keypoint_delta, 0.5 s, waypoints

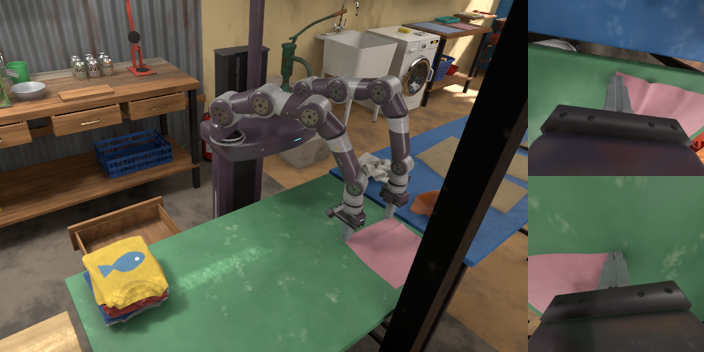R 345 896 1007, 2 100 -2, -59 3 81, 2. L 537 896 1142, 2 100 -2, 58 -3 -81, 0. Base. Camera 1709, 3 55 84, 100 -6 0

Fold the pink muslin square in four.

R500503500495501504500500497 L505487493495500506495499506 B500500500
